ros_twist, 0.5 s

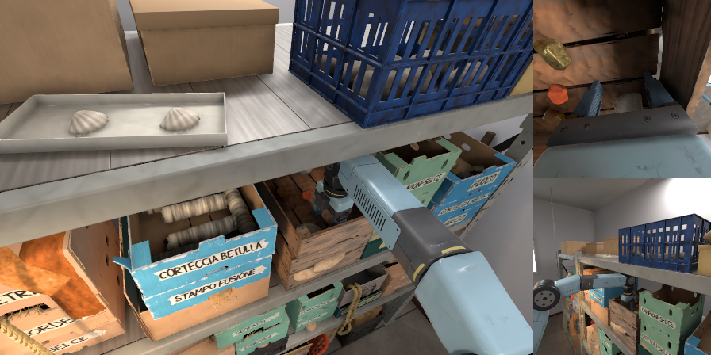R 670 342 1255, 0 1 -100, -67 -74 -1, 72. Camera 143 339 1836, 71 25 -66, 37 -93 4

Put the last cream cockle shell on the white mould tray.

twist: {linear: {x: -0.060, y: 0.057, z: 0.000}, angular: {x: 0.00, y: 0.00, z: 0.00}}
gripper: {position: 0.072}
